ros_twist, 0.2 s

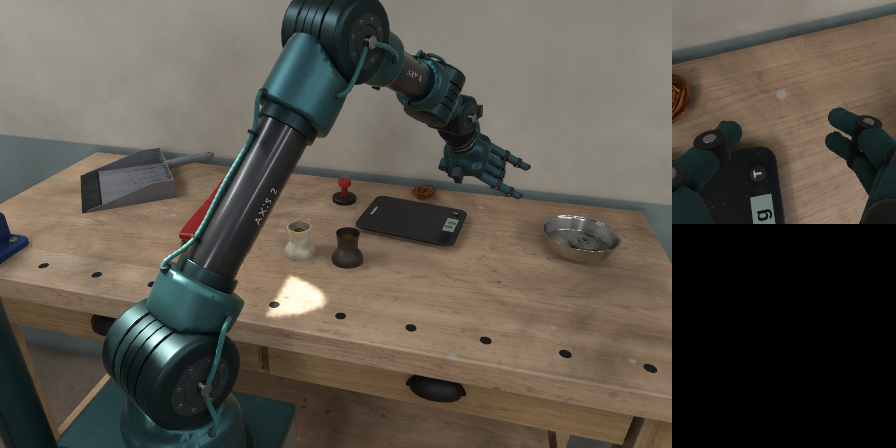R 711 -353 99, 60 -27 -75, -28 -95 11, 67, tips 0 -43 141, 35 101 130, 12 42 143, -12 42 143, -35 100 132. Camera -395 -315 562, 85 22 -48, 25 -97 0

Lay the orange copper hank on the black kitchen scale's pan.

twist: {linear: {x: 0.086, y: 0.200, z: -0.020}, angular: {x: -0.10, y: -0.17, z: 0.51}}
gripper: {position: 0.066}
thumb: {thumb_x: 0.000, thumb_y: 0.000, thumb_z: 0.000}
index: {index_x: 0.000, index_y: 0.000, index_z: 0.000}
middle: {middle_x: 0.000, middle_y: 0.000, middle_z: 0.000}
ring: {ring_x: 0.000, ring_y: 0.000, ring_z: 0.000}
little: {little_x: 0.000, little_y: 0.000, little_z: 0.000}
